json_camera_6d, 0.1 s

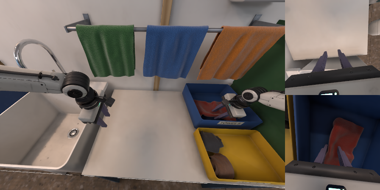R 493 129 638, 1 51 86, 6 -86 51, 42. L -187 126 482, 1 60 80, -5 80 -60, 46. Base. Head 0 45. Camera 1357, 0 -71 -71
{"right": {"position": [0.493, 0.129, 0.638], "rotation": [-0.998, -0.043, 0.038, 0.056, -0.860, 0.507], "gripper": 0.042}, "left": {"position": [-0.187, 0.126, 0.482], "rotation": [0.998, 0.037, -0.042, -0.054, 0.799, -0.599], "gripper": 0.046}, "base": [0.000, 0.000, 0.000], "head": [0.000, 0.787]}

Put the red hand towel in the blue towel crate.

{"right": {"position": [0.492, 0.124, 0.626], "rotation": [-0.998, -0.043, 0.038, 0.057, -0.860, 0.507], "gripper": 0.042}, "left": {"position": [-0.187, 0.126, 0.482], "rotation": [0.998, 0.037, -0.042, -0.054, 0.799, -0.599], "gripper": 0.046}, "base": [0.000, 0.000, 0.000], "head": [0.002, 0.787]}
